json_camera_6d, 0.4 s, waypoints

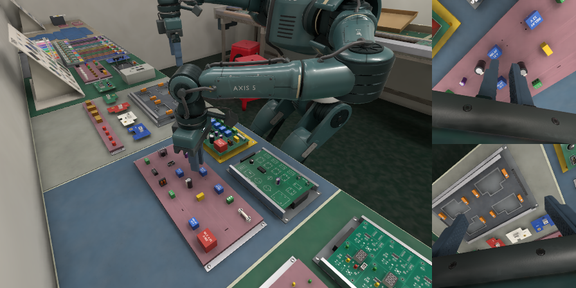R -135 -297 766, 4 77 63, 29 60 -75, 110. L -47 48 563, 3 78 63, -32 60 -73, 17. Base. Camera 454, -4 -77 -63
{"right": {"position": [-0.135, -0.297, 0.766], "rotation": [0.957, -0.211, 0.201, 0.288, 0.596, -0.749], "gripper": 0.110}, "left": {"position": [-0.047, 0.048, 0.563], "rotation": [0.946, 0.177, -0.272, -0.323, 0.601, -0.731], "gripper": 0.017}, "base": [0.000, 0.000, 0.000]}

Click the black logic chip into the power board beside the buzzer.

{"right": {"position": [-0.134, -0.297, 0.766], "rotation": [0.957, -0.212, 0.200, 0.289, 0.596, -0.749], "gripper": 0.110}, "left": {"position": [-0.144, 0.049, 0.585], "rotation": [0.689, 0.430, -0.584, -0.724, 0.455, -0.518], "gripper": 0.017}, "base": [0.000, 0.000, 0.000]}
